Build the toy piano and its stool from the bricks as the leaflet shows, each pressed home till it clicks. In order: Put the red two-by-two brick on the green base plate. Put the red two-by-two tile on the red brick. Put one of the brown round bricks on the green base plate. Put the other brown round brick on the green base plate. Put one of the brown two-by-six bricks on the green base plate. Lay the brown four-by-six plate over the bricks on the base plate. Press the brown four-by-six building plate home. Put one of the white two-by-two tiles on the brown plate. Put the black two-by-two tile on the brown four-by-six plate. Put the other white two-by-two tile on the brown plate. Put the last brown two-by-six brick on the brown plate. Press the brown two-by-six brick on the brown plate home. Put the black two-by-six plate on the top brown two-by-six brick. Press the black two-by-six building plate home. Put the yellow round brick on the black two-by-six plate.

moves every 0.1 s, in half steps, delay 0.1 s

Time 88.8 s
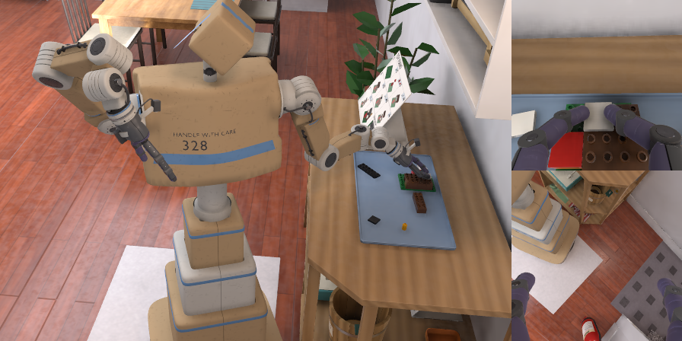C535 R445698530539592508559482421126t500426646i500574647e384653565 L662811695581559496495500400014t500516645i500485646e559776666

hold
L498504502
L498502502t500487495i500520491
L498500502t500497498i500508496
L498496502t500505500i500496500
L498484502t500508500i500492500
L498470502t500508501i500490501
L498456502t500504501i500494501
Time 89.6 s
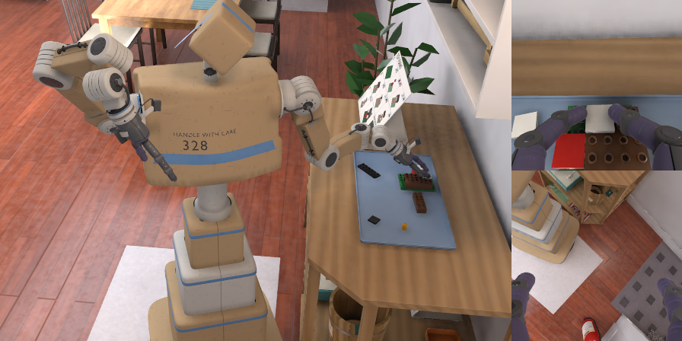C535 R446698530539592508559482421126t500426646i500574647e384653565 L662809695580559496495500400025t500522645i500480646e559776667

L498448502i500498500
L500454502t500499500
L500468500
L498484500
hold
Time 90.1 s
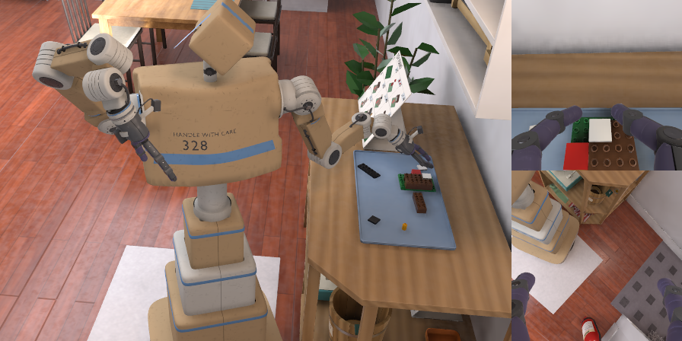C535 R446698530539592508559482421126t500426646i500574647e384653565 L662798695580559496495500400030t500523646i500477646e562774668

hold
hold
B499498499
B495493495
B489485490
B483478484
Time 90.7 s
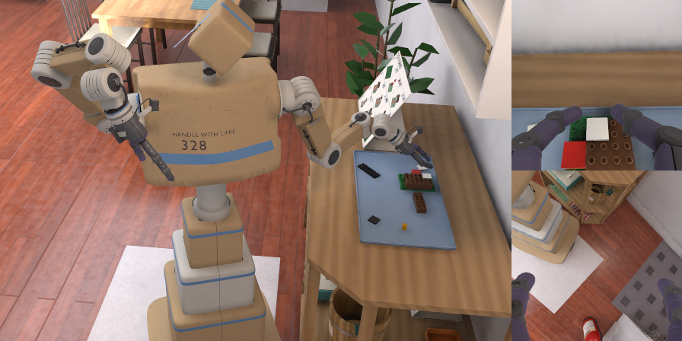C535 R443698531539592508558482420126t500426646i500574647e382653566 L661798694580559495494500400030t500523646i500477646e561774668

B477471479
B472465475
B468458471
L498500502 B466456468
B462452466
